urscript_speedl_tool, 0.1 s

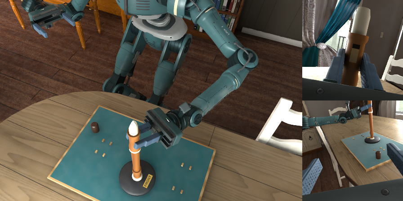R -350 596 817, 70 7 -71, -71 -7 -70, 110. L -36 574 319, -78 -28 -57, -59 1 81, 25. Base. Camera 846, 1 79 62, 100 -1 0

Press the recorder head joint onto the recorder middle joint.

speedl(in_tool([0.000, 0.000, 0.000, 0.00, 0.00, 0.00]), a=5) # right
rq_move(0) # right
speedl(in_tool([0.061, -0.003, 0.020, 0.00, 0.10, -0.01]), a=5) # left
rq_move(255) # left
set_base([0.000, 0.000, 0.00])
